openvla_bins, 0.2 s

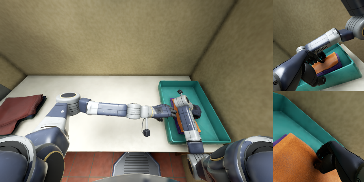R 407 168 698, 15 61 77, 99 -10 -11, 15, tips 15 30 124, 21 62 125, 4 59 125, -13 61 121, -28 60 109. L 185 163 550, 47 49 74, -87 40 29, 58, tips 15 -10 124, 21 -83 125, 4 -83 125, -13 -84 122, -28 -85 109. Base. Head 0 52. Camera 694, 0 -62 -79

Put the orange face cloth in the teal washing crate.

126 127 127 128 128 128 22 128 130 128 128 126 128 128 126 128 128 125 128 128 126 128 128 128 128 128 128 128 153 128 128 128 128 128 128 128 128 128 128 128 128 128 128 128 128 128 128 128 128
